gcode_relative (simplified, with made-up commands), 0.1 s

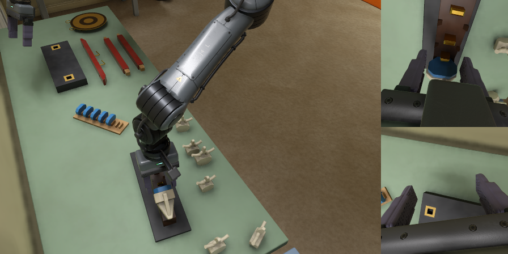R 302 -362 210, 41 0 -91, -16 -98 -7, 94. L 487 373 105, 4 6 -100, -78 63 0, 56. Base. Camera 849 683 809, -59 -36 -72, -52 85 0

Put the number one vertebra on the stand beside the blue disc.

T2 G91 G1 X1.0 Y0.7 Z4.1
